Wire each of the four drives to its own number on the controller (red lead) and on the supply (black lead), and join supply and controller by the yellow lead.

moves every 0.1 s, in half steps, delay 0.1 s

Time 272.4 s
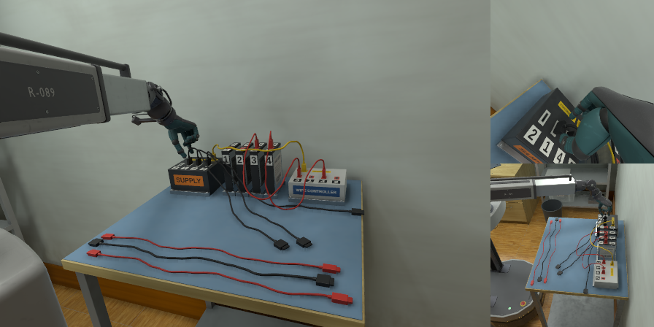C518 R448568485521597492535500594014t515524622i515571623m506536587r491531578l482532570e430515437

R466438507499498497500t500504499i501492499m500500499r500500499
R456428486498496495500t501513496i502484497m500499497r500499497l501500498
R453432456499496493500t500502500i499500500m501500500r500500499l500500501
R456444429499496491500t500504500i500498500m501500500l500500501
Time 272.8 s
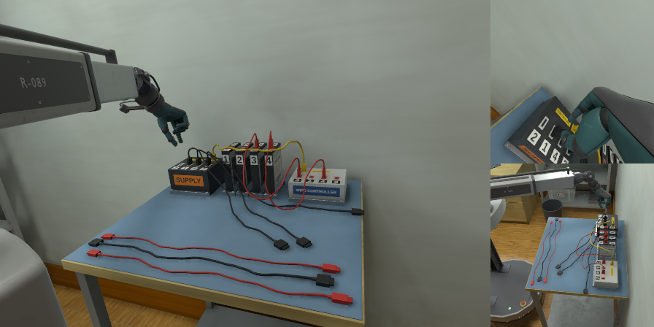C518 R440555483524597492533499594001t516532620i516559622m506536585r491531577l482532569e424506436

R460458411499496491500t501509497i502491497m500499497r500499497l501500498
R460464405497496492500t499497501i499504500m499500501r500500501l500501501
R458470404496496489500r500500501
R457480403497494488500m500501503
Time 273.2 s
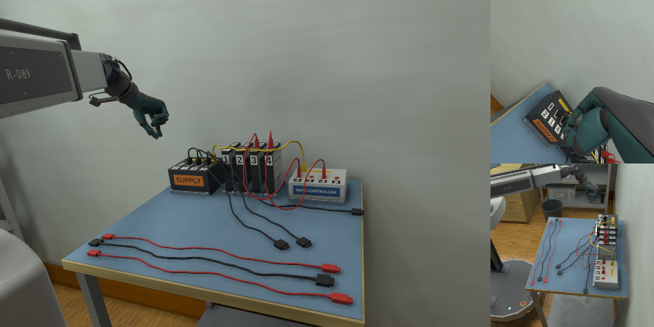C518 R430545464531595492530498595000t516534620i516560621m506536585r492531577l482532569e414498418

R452496403496492485500
R449516406495490481500
R447532410495488476500
R446544414493486475500
